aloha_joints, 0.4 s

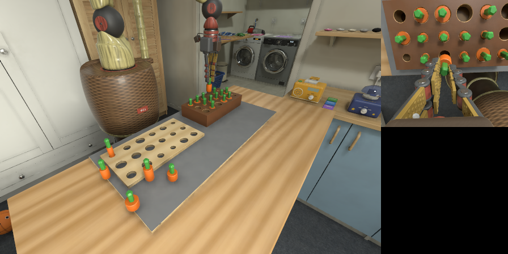R joints -37 -5 52 96 0 38 34, 398 281 160, 0 0 -100, 6 -100 0, 13. Torso joints 263. Camera 933 -354 419, -61 57 -55, 69 72 -2
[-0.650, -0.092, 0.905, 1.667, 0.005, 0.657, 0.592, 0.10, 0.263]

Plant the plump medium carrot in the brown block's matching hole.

[-0.651, -0.070, 0.917, 1.658, 0.004, 0.634, 0.593, 0.00, 0.263]
